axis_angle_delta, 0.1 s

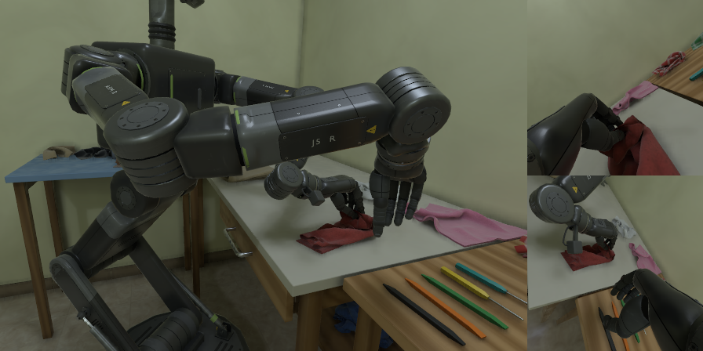R 573 -161 938, 0 0 -100, 8 100 0, 37, tips 15 21 124, 21 73 125, 4 73 125, -12 73 122, -28 75 109. L 524 82 860, 46 41 -79, -60 -51 -61, 1, tips 15 -38 125, 22 -55 127, 3 -53 127, -13 -48 122, -28 -49 109. Base. Camera 553 -667 1139, -34 90 -26, 93 36 4

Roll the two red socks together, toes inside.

right position: 0.0 0.0 0.0; gripper: 3.7; thumb: 0.0 0.0 0.0; index: 0.0 0.0 0.0; middle: 0.0 -0.1 0.0; ring: 0.0 -0.1 0.0; little: 0.0 0.0 0.0
left position: -0.4 -0.3 -0.2; rotation: 0.37 -0.72 0.59 1.6; gripper: 0.0; thumb: 0.4 -3.5 -1.8; index: -0.3 2.3 -1.0; middle: 0.2 1.1 -0.6; ring: 0.0 0.1 0.0; little: 0.0 0.0 0.0
base: 0.0 0.0 0.0
